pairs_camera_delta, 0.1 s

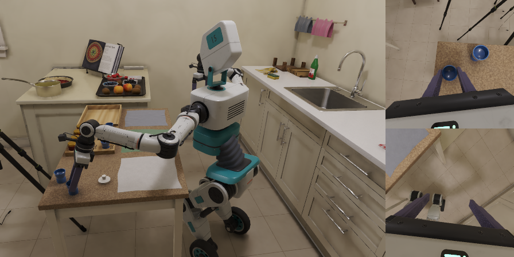R 53 -229 1859, -4 90 44, 63 -31 71, 128. L -491 228 1084, -38 88 26, -39 -42 82, 46. Base. Camera 744, 4 -90 -44

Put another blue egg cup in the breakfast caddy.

R: position x=+0 y=+0 z=+0 | L: position x=+0 y=+0 z=+0 grip=-3 | base forward=+0 left=+0 turn_left=+0.0
